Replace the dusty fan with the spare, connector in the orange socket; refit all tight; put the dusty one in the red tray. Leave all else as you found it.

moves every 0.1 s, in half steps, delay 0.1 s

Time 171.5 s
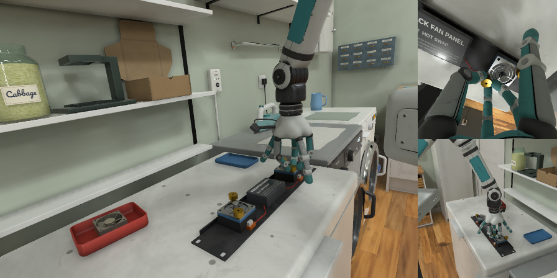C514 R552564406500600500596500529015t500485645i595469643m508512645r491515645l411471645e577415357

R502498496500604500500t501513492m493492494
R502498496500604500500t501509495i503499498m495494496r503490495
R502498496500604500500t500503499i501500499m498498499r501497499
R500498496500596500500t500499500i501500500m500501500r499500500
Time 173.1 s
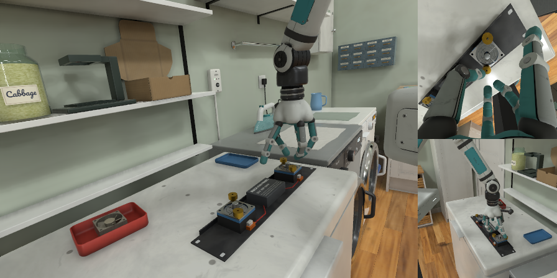C514 R553552403500600500565500424026t500479646i600468640m512517645r488517646l402469641e580409350

R530430445t500488500m507509501r492509500l489496492
R529440447t500488500i507497494m508510501r492510500l496498496
R522456462t500488500i504498496m508510500r492510500l494498495
R514474476t500489500i504498496m507510500r493510500
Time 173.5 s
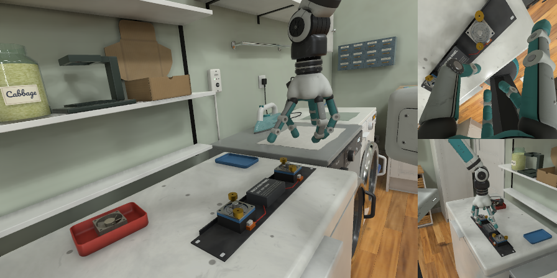C514 R559538392500600501565501424053t500465646i606466635m520528647r480528646l391464632e589398334

R507488489t500489500i504499497m507510500r493510500
Rt500489500i504499497m507510500r493509500
Rt500491500m506508500r494508500
Ri504499496
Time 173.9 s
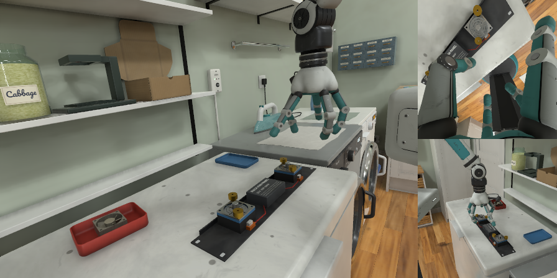C514 R560535390500600500565500424081t500451646i609465633m528539646r472539646l388464630e591397329

hold
hold
Ri504499496
Ri504499496
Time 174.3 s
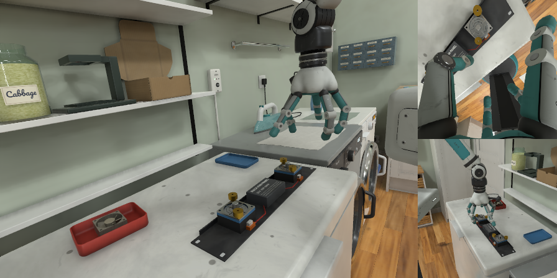C514 R560535390500600500565500424090t500447646i609465632m531543646r469543646l388464630e591397330

hold
hold
hold
hold
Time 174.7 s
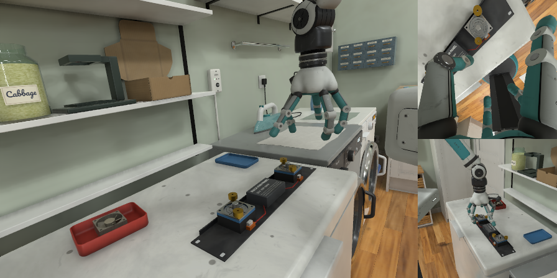C514 R560535390500600500565500424090t500447646i610465632m531543646r469543646l388464630e591397330

done
